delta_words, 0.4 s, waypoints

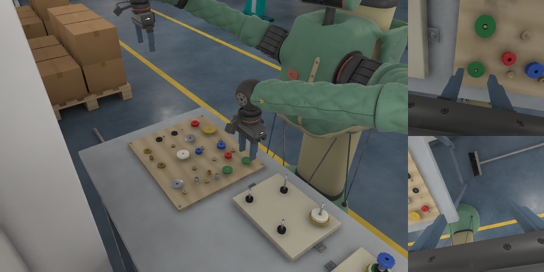R -239 407 1179, 0 100 0, -51 0 86, 110. L 120 622 761, 1 100 -1, -51 1 86, 43. Camera 1497, -2 59 81, 100 3 0

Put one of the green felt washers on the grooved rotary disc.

R right 0 L down 26 near 1 tipaway 0
